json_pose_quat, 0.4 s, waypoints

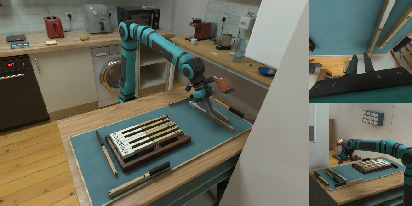R 744 250 985, 46 30 -83, -53 85 0, 20. Camera 1342 -302 1520, -77 32 -55, 36 93 4
{"arm": {"position": [0.744, 0.250, 0.985], "rotation": [0.276, -0.266, 0.920, 0.081], "gripper": 0.020}}

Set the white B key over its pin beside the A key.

{"arm": {"position": [0.729, 0.313, 0.958], "rotation": [0.286, -0.139, 0.947, 0.043]}}
